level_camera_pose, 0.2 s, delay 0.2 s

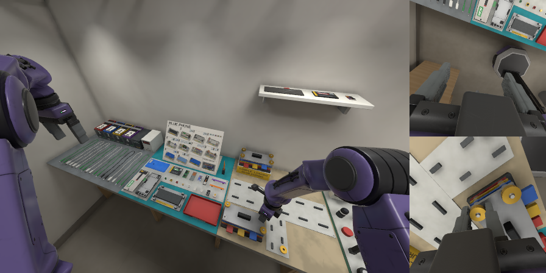R 281 696 289, -1 100 0, -69 -1 -72, 27. L -479 298 389, 0 100 0, 98 0 -21, 94. Base. Camera 766, 0 60 80, 100 0 0
R570674322499600500431499428027 L380574347500600500598500479094 B500500500

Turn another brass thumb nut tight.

R570674322499600500409499458017
